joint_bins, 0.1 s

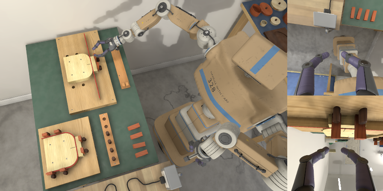R joints 69 78 -110 77 16 -9 8, 533 -634 140, 90 -17 -40, 18 98 -1, 31, tips 0 -24 146, 0 24 147. L joints 135 22 -106 101 -84 40 -104, 360 190 333, 0 0 -100, 0 -100 0, 32, tips 0 24 146, 0 -24 147. Torso joints 565. Base. Camera 677 174 1327, -22 -32 -92, -89 45 6

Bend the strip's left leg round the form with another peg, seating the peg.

130 130 130 132 125 127 127 64 128 128 128 128 128 128 128 128 128 128 128 128 128 65 128 128 128 128 128 128 128 128 128 128
